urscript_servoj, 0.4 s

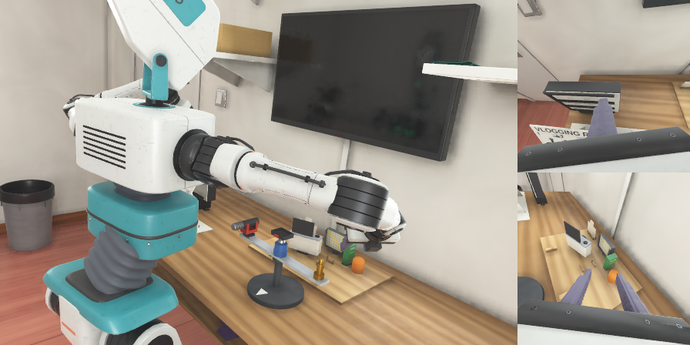R joints 61 93 -83 101 -46 32 -66, 486 -403 122, 59 48 -65, 66 -75 5, 58. L joints 81 71 -53 125 -110 89 48, 507 318 330, 67 2 -74, 0 -100 -3, 0. Torso joints 336. Base. Camera -539 -774 600, 78 57 -26, 60 -79 9
servoj([1.0682, 1.6229, -1.4470, 1.7693, -0.8052, 0.5517, -1.1580]) # right
rq_move(139) # right
servoj([1.4098, 1.2328, -0.9286, 2.1796, -1.9224, 1.5573, 0.8415]) # left
rq_move(255) # left
set_torso([0.336])
set_base([0.000, 0.000, 0.0000])

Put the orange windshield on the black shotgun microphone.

servoj([0.9938, 1.4737, -1.5152, 1.5024, -0.3372, 0.5409, -1.6100]) # right
set_base([0.000, 0.000, -0.0003])
